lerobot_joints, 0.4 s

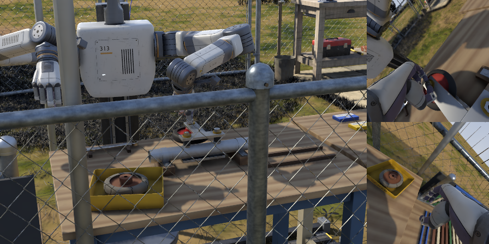R joints 99 47 -80 101 -111 82 -127, 609 -206 223, 0 0 -100, 100 0 0, 45, tips 15 17 124, 24 76 126, 6 77 125, -10 40 66, -21 39 59. L joints 102 35 -108 89 124 -109 -141, 466 207 101, -1 -1 -100, 97 -25 0, 6, tips 21 -32 106, 18 -61 108, 6 -45 63, -10 -42 56, -22 -41 51. Torso joints 595. Base. Camera 2090 -86 651, -94 16 -31, 17 98 -2
{"right_j1.pos": 98.6, "right_j2.pos": 47.4, "right_j3.pos": -80.4, "right_j4.pos": 100.9, "right_j5.pos": -111.0, "right_j6.pos": 82.4, "right_j7.pos": -126.5, "right_grip.pos": 47, "right_thumb_x.pos": 14.7, "right_thumb_y.pos": 16.8, "right_thumb_z.pos": 124.1, "right_index_x.pos": 23.7, "right_index_y.pos": 76.2, "right_index_z.pos": 125.6, "right_middle_x.pos": 6.2, "right_middle_y.pos": 76.7, "right_middle_z.pos": 124.9, "right_ring_x.pos": -9.8, "right_ring_y.pos": 40.0, "right_ring_z.pos": 66.0, "right_little_x.pos": -21.3, "right_little_y.pos": 38.8, "right_little_z.pos": 59.3, "left_j1.pos": 102.2, "left_j2.pos": 35.0, "left_j3.pos": -107.7, "left_j4.pos": 89.2, "left_j5.pos": 123.6, "left_j6.pos": -108.9, "left_j7.pos": -141.1, "left_grip.pos": 6, "left_thumb_x.pos": 20.7, "left_thumb_y.pos": -32.0, "left_thumb_z.pos": 106.5, "left_index_x.pos": 17.9, "left_index_y.pos": -61.2, "left_index_z.pos": 108.0, "left_middle_x.pos": 6.5, "left_middle_y.pos": -44.8, "left_middle_z.pos": 62.6, "left_ring_x.pos": -9.7, "left_ring_y.pos": -42.4, "left_ring_z.pos": 56.0, "left_little_x.pos": -21.9, "left_little_y.pos": -41.4, "left_little_z.pos": 50.6, "t1.pos": 594.5, "forward.pos": 0.0, "left.pos": 0.0, "turn_left.pos": 0.0}

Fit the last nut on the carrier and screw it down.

{"right_j1.pos": 98.6, "right_j2.pos": 47.5, "right_j3.pos": -80.4, "right_j4.pos": 100.9, "right_j5.pos": -111.0, "right_j6.pos": 82.4, "right_j7.pos": -126.5, "right_grip.pos": 46, "right_thumb_x.pos": 14.8, "right_thumb_y.pos": 16.9, "right_thumb_z.pos": 124.2, "right_index_x.pos": 23.7, "right_index_y.pos": 76.2, "right_index_z.pos": 125.6, "right_middle_x.pos": 6.3, "right_middle_y.pos": 76.6, "right_middle_z.pos": 124.9, "right_ring_x.pos": -9.8, "right_ring_y.pos": 40.1, "right_ring_z.pos": 65.2, "right_little_x.pos": -21.0, "right_little_y.pos": 38.9, "right_little_z.pos": 58.5, "left_j1.pos": 103.3, "left_j2.pos": 34.3, "left_j3.pos": -109.4, "left_j4.pos": 89.6, "left_j5.pos": 123.4, "left_j6.pos": -108.7, "left_j7.pos": -142.7, "left_grip.pos": 4, "left_thumb_x.pos": 20.3, "left_thumb_y.pos": -31.7, "left_thumb_z.pos": 106.4, "left_index_x.pos": 17.9, "left_index_y.pos": -60.2, "left_index_z.pos": 108.0, "left_middle_x.pos": 6.5, "left_middle_y.pos": -44.0, "left_middle_z.pos": 63.2, "left_ring_x.pos": -9.3, "left_ring_y.pos": -42.0, "left_ring_z.pos": 56.0, "left_little_x.pos": -21.5, "left_little_y.pos": -41.4, "left_little_z.pos": 50.6, "t1.pos": 594.4, "forward.pos": 0.0, "left.pos": 0.0, "turn_left.pos": 0.0}
